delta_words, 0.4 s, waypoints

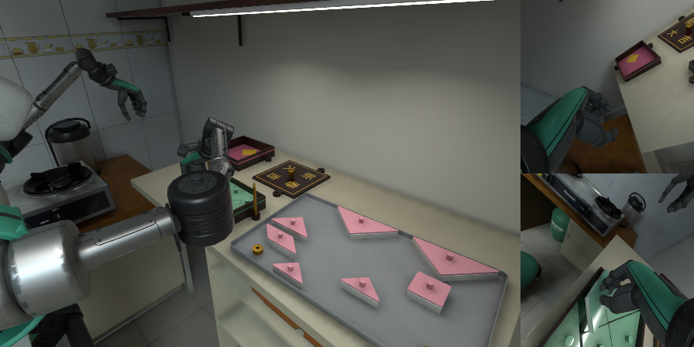R -208 441 777, -2 100 -1, -78 0 63, 5, tips 14 36 124, 24 56 126, 6 57 126, -10 42 57, -22 42 52. L -450 285 1036, 1 100 0, -61 1 -79, 36, tips 15 -22 125, 21 -72 126, 4 -73 125, -12 -73 122, -27 -75 109. Base. Camera 529, -1 46 89, 100 3 0

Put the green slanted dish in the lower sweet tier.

R left 1 down 9 near 2 tipaway 0 close 5t500507498i499496499m501496498r501499501l501499501 L right 0 open 1t500500500m500500500r500500500l500500500 B500500500
